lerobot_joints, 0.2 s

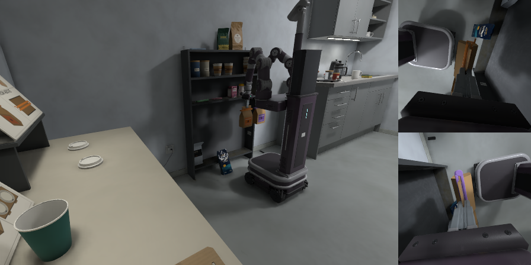R joints -20 14 28 120 0 17 -71, 331 -91 743, 0 0 -100, -100 -1 0, 3. L joints -19 8 38 115 -1 19 -70, 330 95 743, 0 0 -100, 100 0 0, 3. Torso joints 545. Base. Camera -993 1401 1127, 82 -47 -33, -51 -86 -3
{"right_j1.pos": -19.8, "right_j2.pos": 14.4, "right_j3.pos": 28.3, "right_j4.pos": 120.0, "right_j5.pos": 0.1, "right_j6.pos": 17.1, "right_j7.pos": -70.9, "right_grip.pos": 3, "left_j1.pos": -19.3, "left_j2.pos": 8.4, "left_j3.pos": 37.7, "left_j4.pos": 114.6, "left_j5.pos": -0.6, "left_j6.pos": 19.2, "left_j7.pos": -70.2, "left_grip.pos": 3, "t1.pos": 545.1, "forward.pos": 0.0, "left.pos": 0.0, "turn_left.pos": 0.0}

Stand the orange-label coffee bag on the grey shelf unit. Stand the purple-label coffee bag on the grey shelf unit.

{"right_j1.pos": -19.9, "right_j2.pos": 13.4, "right_j3.pos": 27.8, "right_j4.pos": 120.3, "right_j5.pos": 0.1, "right_j6.pos": 18.3, "right_j7.pos": -70.8, "right_grip.pos": 0, "left_j1.pos": -19.2, "left_j2.pos": 7.4, "left_j3.pos": 37.1, "left_j4.pos": 114.9, "left_j5.pos": -0.6, "left_j6.pos": 20.4, "left_j7.pos": -70.3, "left_grip.pos": 0, "t1.pos": 520.1, "forward.pos": 0.0, "left.pos": -0.1, "turn_left.pos": 0.0}
